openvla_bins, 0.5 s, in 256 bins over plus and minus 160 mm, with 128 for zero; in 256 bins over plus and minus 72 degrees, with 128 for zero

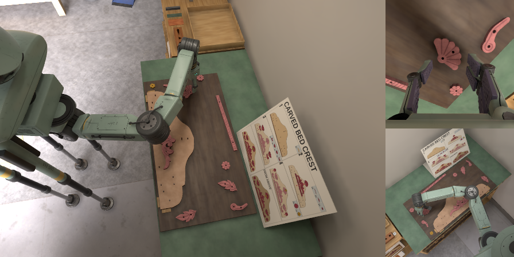R -18 -213 1155, -3 44 90, -67 -68 31, 65. Base. Camera 1004, 3 -44 -90

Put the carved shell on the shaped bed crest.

128 137 149 127 128 128 139 128 128 128
